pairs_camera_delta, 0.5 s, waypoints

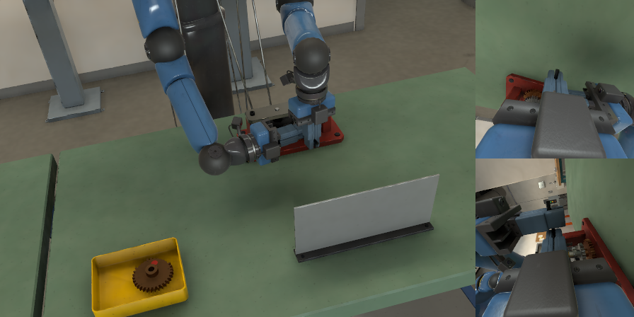R 153 -67 1178, 92 -31 24, 10 77 62, 6. L 175 -41 1159, 10 77 62, -92 31 -24, 5. Base. Camera 807, -10 -77 -63

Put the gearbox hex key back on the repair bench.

R: position x=+0 y=+0 z=+0 rotation rx=-0.1 ry=+0.0 rz=-0.1 grip=-6 | L: position x=+0 y=+0 z=+0 grip=+19 | base forward=+0 left=+0 turn_left=+0.0
